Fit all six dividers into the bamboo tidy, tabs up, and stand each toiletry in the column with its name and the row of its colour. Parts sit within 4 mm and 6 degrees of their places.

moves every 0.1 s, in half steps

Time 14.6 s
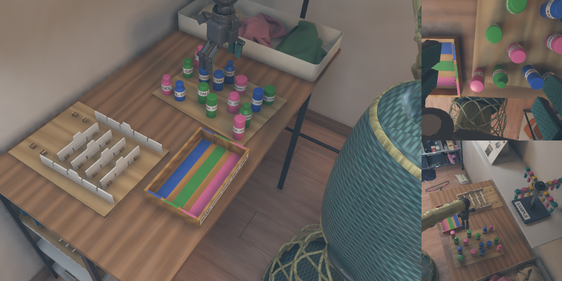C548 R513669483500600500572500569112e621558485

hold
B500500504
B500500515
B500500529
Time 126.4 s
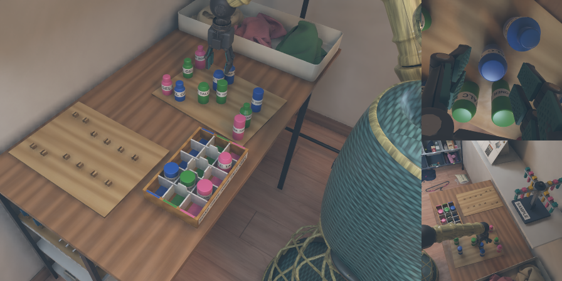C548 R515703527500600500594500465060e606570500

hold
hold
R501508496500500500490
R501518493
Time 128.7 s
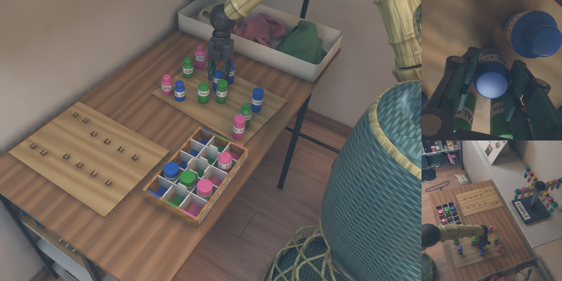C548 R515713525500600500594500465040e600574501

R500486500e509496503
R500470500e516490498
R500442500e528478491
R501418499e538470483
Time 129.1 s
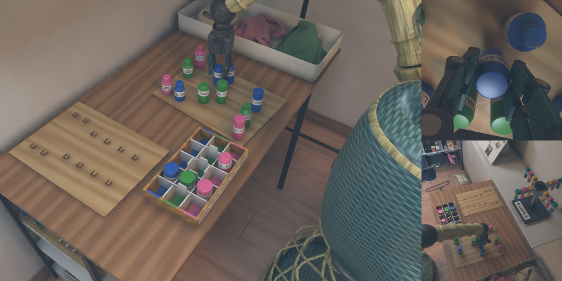C548 R515704525500600500594500465040e604571500

R501400496500498500500e543466480
R498400487500494500500e542468479
R491430463500484500500e526476481
R484468435501470499500e507488484
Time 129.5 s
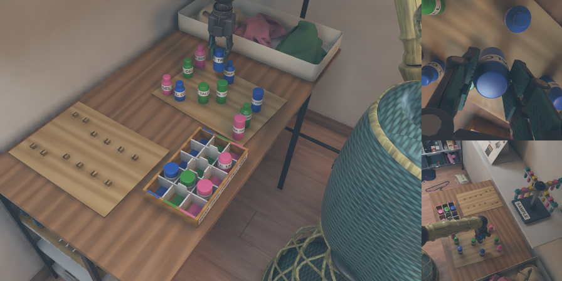C548 R514687520500600500596500473040e612564496

R479496420501464499500
R479506417500464500500
R482510417500462500500
R482512420499462499500e484506496
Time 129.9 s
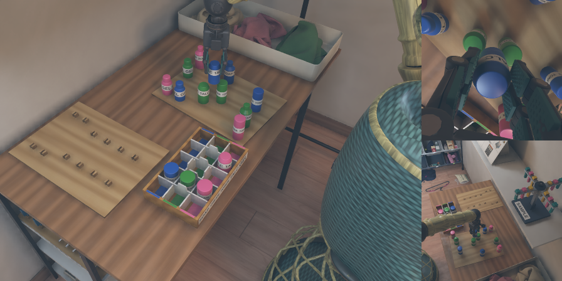C548 R509688502500600501600500501040e609563492

R479512420497462500500e482508499
R481512418499462501500e480506495
R484510418500464500500e477506492
R482510417500464500500e474508492
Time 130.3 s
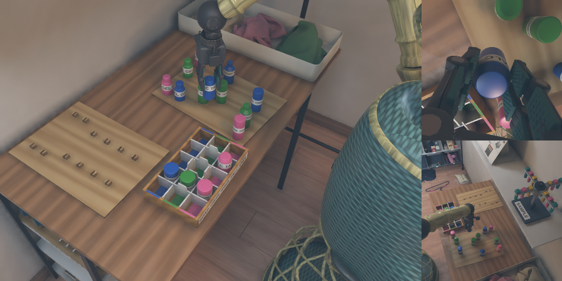C548 R505691484500600501596500529040e605565490

R479512420500464500500
R482512420499462501500
R484510418497462500500
R482510417499462499500e467514491
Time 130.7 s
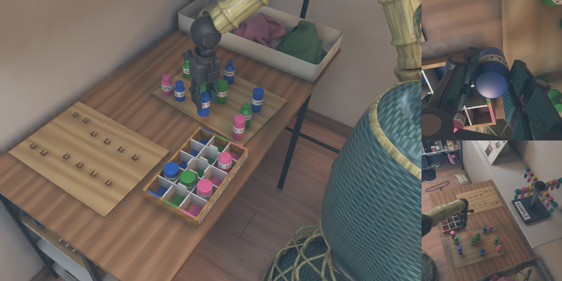C548 R501693467500600500583500555040e599566487

R479512420500464500500e466516490
R479512420500464500500
R484510421499464501500
R484510424499464501500
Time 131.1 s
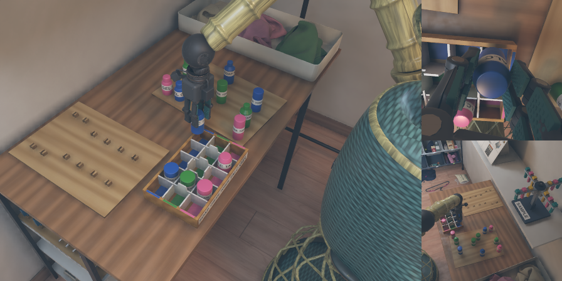C548 R497696449500600500565500576040e591569484

R486508437500470500500
R487506449500478500500e476514494
R491504466499484501500e484512502
R497502480497490500500
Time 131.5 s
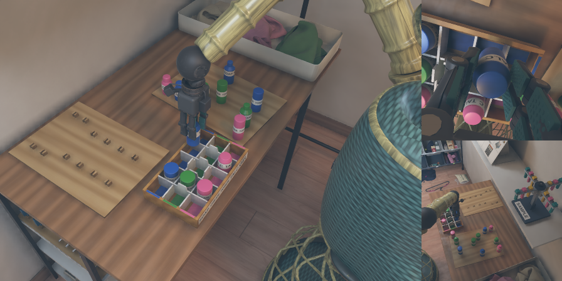C548 R494697440500600500552500585040e585572481

R498500490
hold
hold
hold
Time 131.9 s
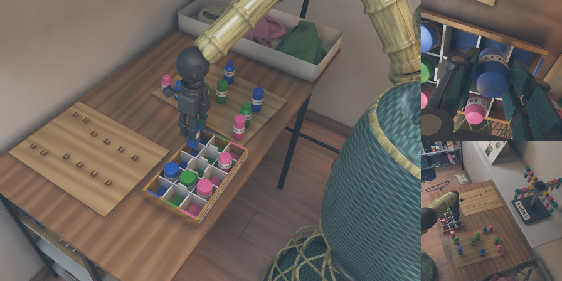C548 R494697439500600500551500586040e585572481

R501512499
R501528499
R500546500
R499558501
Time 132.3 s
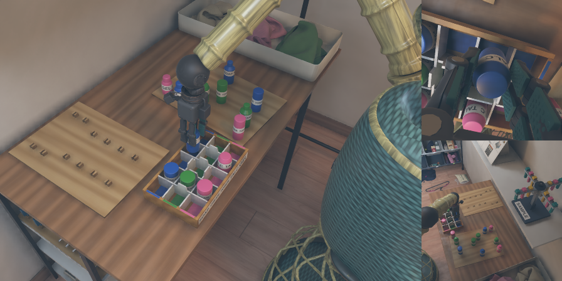C548 R494705439500600499551500586040e582574481

R500554500e472520495
R500540500e479516496
R501526501e486512498
R501518501e491508497
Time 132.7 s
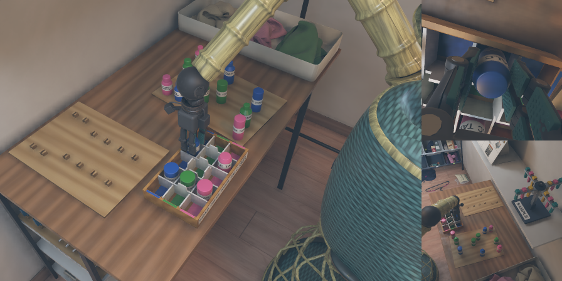C548 R494713439500600499551500586040e577578480

R500508500e496504499
Re497502497
hold
hold
R501504499501500499510
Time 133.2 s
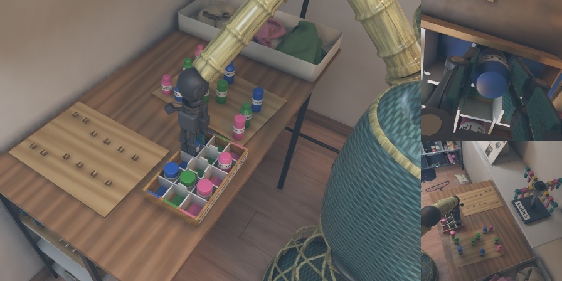C548 R494713439500600500551500586040e577578480

R501504499501500499506
hold
R500504500500500500500
hold
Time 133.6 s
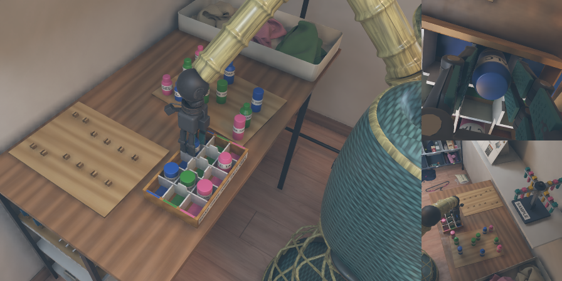C548 R494714439500600500551500586046e576578479

hold
R501490499
R501478499
R502456507e523486514
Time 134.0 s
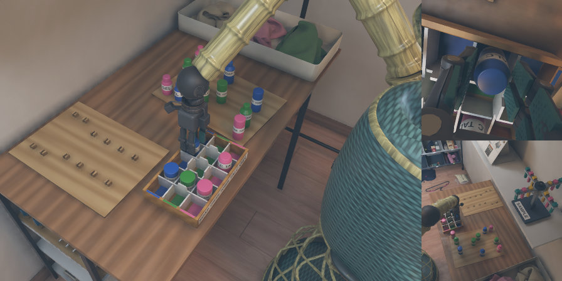C548 R494711439500600500551500586046e577577479

R502434518e537480524
R504436545500500500514e545482537
R506460578e544494550
R508486602e538504561
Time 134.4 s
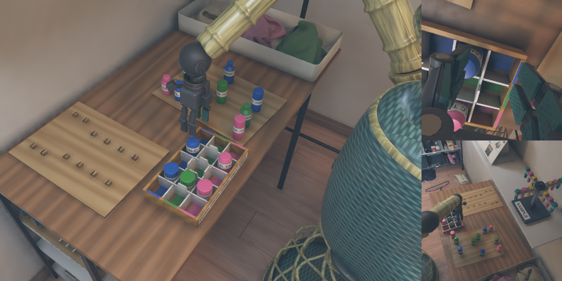C548 R495700452500600500551500586060e586574487

R509498610e537510565
R510498609e536512561
R510498609e537514557
R510498609e535516556
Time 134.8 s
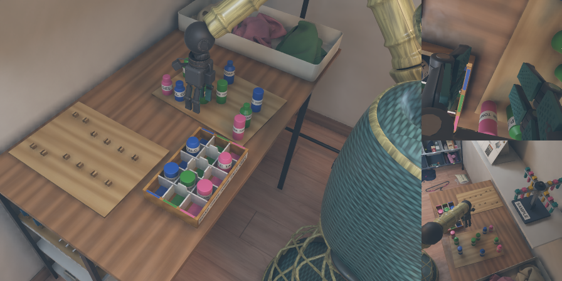C548 R498699476500600500551500586060e595577501

R510500609e535518553
R508498604e534516549
R510498603e532518547
R508500590
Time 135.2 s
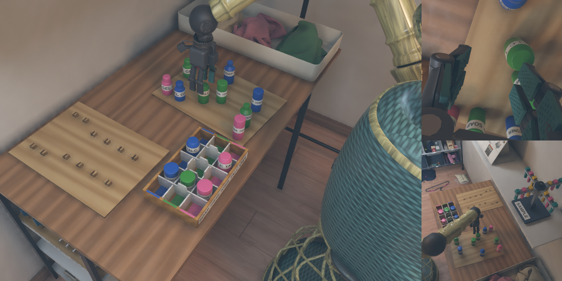C548 R500699498500600500551500586060e603581512

R506508575
R504512548
R501516523
R500514506
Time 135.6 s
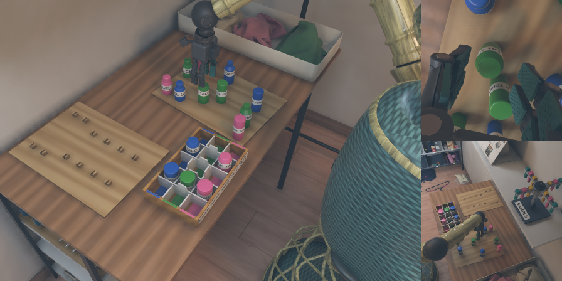C548 R501702508500600500551500586060e605584517

hold
hold
hold
R500500500
R500502500500500500490
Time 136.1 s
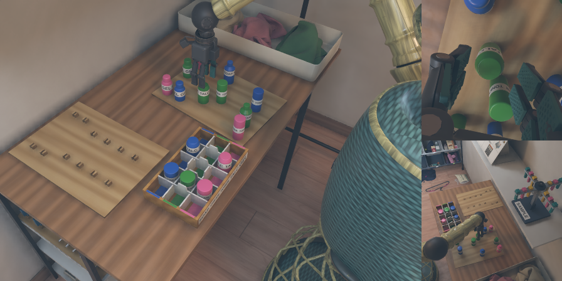C548 R501703507500600500551500586060e604584517

R501510496
R501518493
R500528494e493512507
R500532497
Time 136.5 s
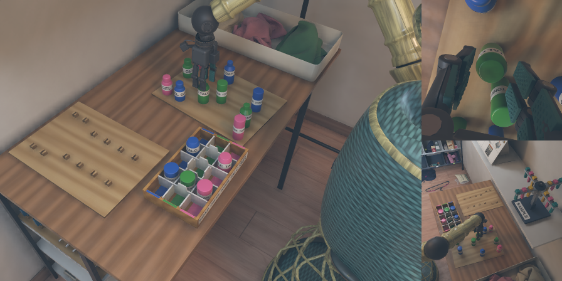C548 R501706506500600500551500586050e603585517

R500528500
R500518500
hold
R500504500
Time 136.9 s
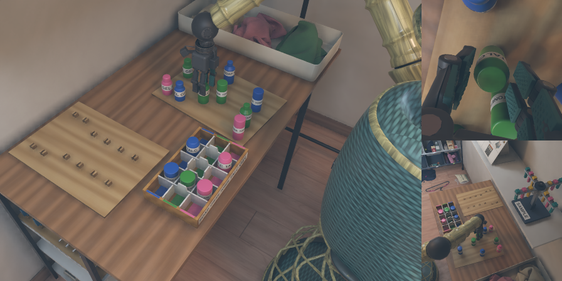C548 R501711507500600500551500586050e601587518

R500502500500500500487
hold
hold
hold
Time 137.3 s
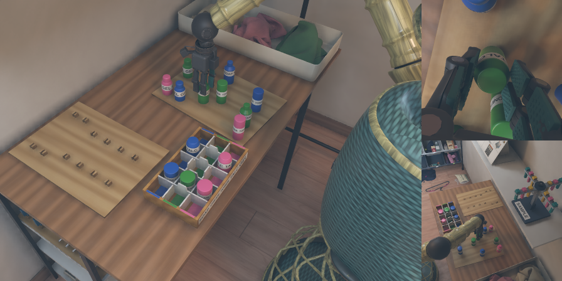C548 R501711507500600500551500586040e601587518

hold
hold
R501486499
R501470499
R501448493
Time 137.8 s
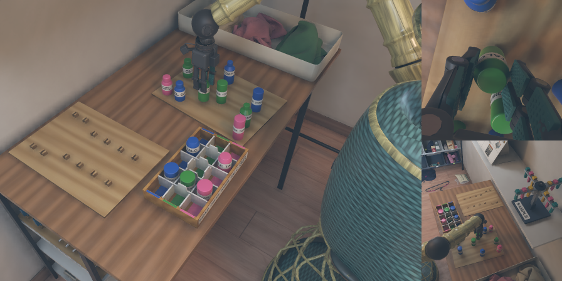C548 R501707506500600500551500586040e602586517

R501432482e527474489
R503440450
R506460421
R506478401
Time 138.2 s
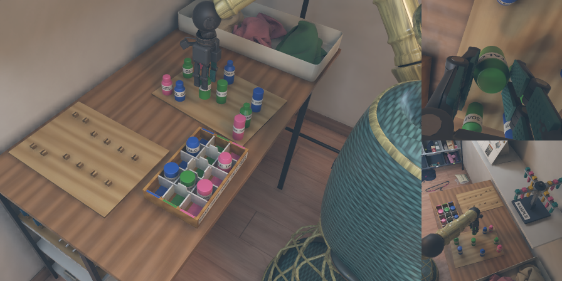C548 R502696494500600500551500586040e605579512

R506486398e489470456
R509490398e486474459
R509490398e486474454
R509490398e484476449
